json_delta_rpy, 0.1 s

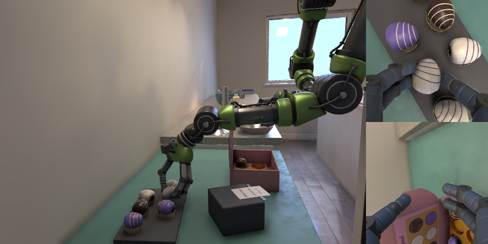R 309 -196 196, 78 -25 -57, -58 4 -81, 44, tips 0 -31 146, 12 29 147, -12 30 147. L 655 190 52, 27 33 -91, 77 -64 0, 32, tips 0 25 144, 12 -22 146, -12 -25 147. Base. Camera 567 939 394, 6 -98 -18, -100 -5 -4

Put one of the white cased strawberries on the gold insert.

{"left": {"position": {"x": -7.1, "y": 0.4, "z": 17.2}, "rotation": {"roll": 0.0, "pitch": 0.0, "yaw": -0.3}, "grip": 0.14}}
